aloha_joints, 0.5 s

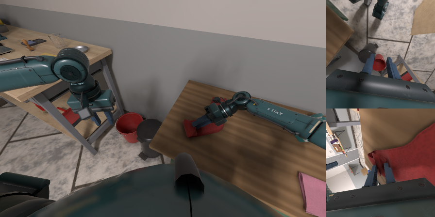R joints 63 42 -83 81 -55 64 4, 453 -91 829, -24 75 -62, 18 -59 -78, 21. L joints 93 69 -91 132 93 -91 79, 334 252 949, 0 0 -100, -27 96 0, 34. Torso joints 367. Base. Camera 108 12 1295, 67 10 -73, 15 -99 0
[1.630, 1.199, -1.580, 2.301, 1.618, -1.593, 1.372, 0.31, 1.101, 0.729, -1.442, 1.422, -0.955, 1.111, 0.068, 0.19, 0.367, 0.000, 0.000, 0.000]

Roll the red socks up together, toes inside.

[1.629, 1.200, -1.580, 2.301, 1.618, -1.592, 1.371, 0.31, 1.267, 0.758, -1.515, 1.557, -1.122, 1.134, 0.300, 0.38, 0.367, 0.000, 0.000, 0.000]
